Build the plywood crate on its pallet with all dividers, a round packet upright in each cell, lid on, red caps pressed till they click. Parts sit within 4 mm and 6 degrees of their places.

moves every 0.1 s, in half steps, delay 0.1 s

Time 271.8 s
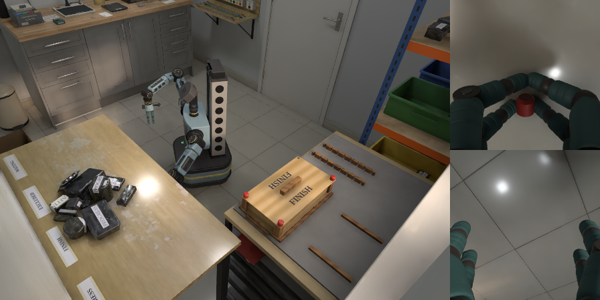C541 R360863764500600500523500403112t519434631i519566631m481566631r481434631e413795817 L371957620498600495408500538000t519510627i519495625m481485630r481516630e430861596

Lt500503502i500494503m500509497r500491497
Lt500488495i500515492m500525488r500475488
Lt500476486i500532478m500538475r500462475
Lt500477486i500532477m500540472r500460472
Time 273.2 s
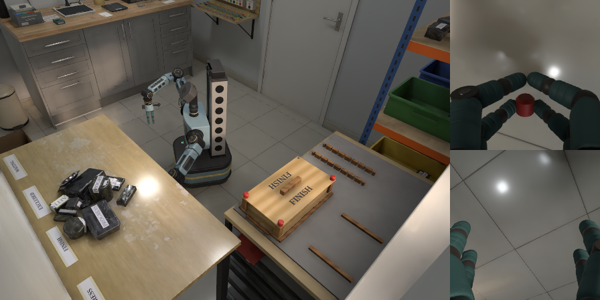C541 R360863764500600500523500403112t519434631i519566631m481566631r481434631e413795817 L371946621497600495407499538000t519508626i519497624m481485630r481515630e432857592

L517380544t500489494i500516490m500533479r500467480
L517372550t500495498i500508496m500526487r500475487
L517368553t500501501i500499501m500517493r500483493
L517368553t500507503i500490504m500508497r500493497
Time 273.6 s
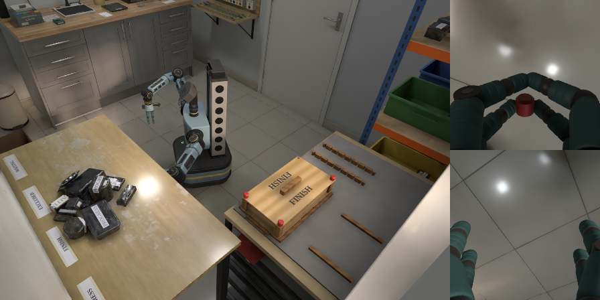C541 R360863764500600500523500403112t519434631i519566631m481566631r481434631e413795817 L374923630497600495407499538000t519508626i519497624m481485630r481515630e434848588

L519368554t500510504i500485505m500502499r500498499
L520368553r500498499
L520366553t500495498i500506497m500517493r500483493
L519366554t500481490i500527485m500532482r500468482e472456507
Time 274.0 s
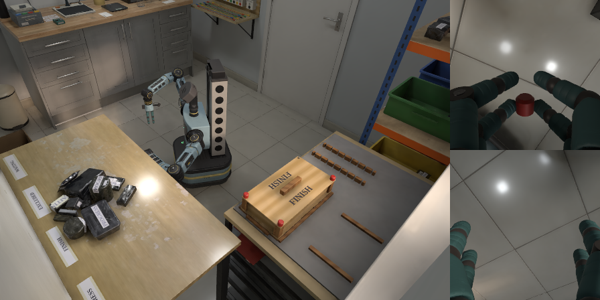C541 R360863764500600500523500403112t519434631i519566631m481566631r481434631e413795817 L377904637497600495408499538016t519517630i519485628m481484630r481517630e434843587

L519366554t500474484i500536475m500540471r500460472
L517368553t500481489i500527481m500540472
L519370551t500489495i500516490m500533480r500467480
L516386546t500495498i500508496m500525487r500474487
